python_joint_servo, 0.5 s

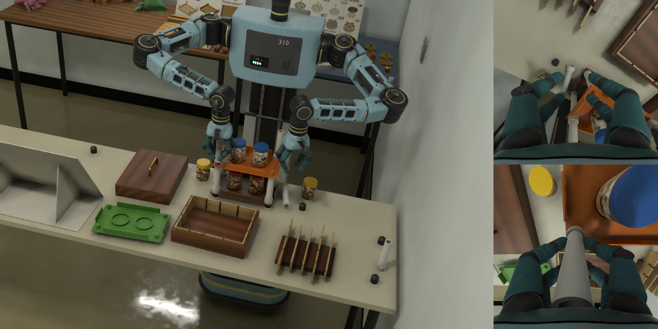R joints 85 40 -103 118 79 -78 -13, 383 -109 190, -1 0 -100, -2 100 0, 18, tips 19 -18 131, 19 16 130, -19 11 129, -19 -11 129. L joints 64 49 -78 121 -109 92 9, 387 148 205, 0 0 -100, 49 -87 0, 34, tips 18 25 131, 19 -25 131, -19 -25 131, -19 25 131. Torso joints 799. Base. Camera 1936 235 1247, -82 -13 -56, -21 97 9
right.servo_j([1.491, 0.706, -1.800, 2.051, 1.386, -1.356, -0.222])
right.gripper.move(0.018)
right.move_thumb(0.019, -0.018, 0.131)
right.move_index(0.019, 0.016, 0.130)
right.move_middle(-0.019, 0.011, 0.129)
right.move_ring(-0.019, -0.011, 0.129)
left.servo_j([1.114, 0.852, -1.354, 2.112, -1.899, 1.607, 0.159])
left.gripper.move(0.034)
left.move_thumb(0.018, 0.025, 0.131)
left.move_index(0.019, -0.025, 0.131)
left.move_middle(-0.019, -0.025, 0.131)
left.move_ring(-0.019, 0.025, 0.131)
torso.move(0.799)
base.move(0.000, 0.000, 0.000)

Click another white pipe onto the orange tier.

right.servo_j([1.476, 0.700, -1.810, 2.041, 1.368, -1.342, -0.221])
right.gripper.move(0.003)
right.move_thumb(0.019, -0.014, 0.129)
right.move_index(0.019, 0.010, 0.128)
right.move_ring(-0.019, -0.012, 0.129)
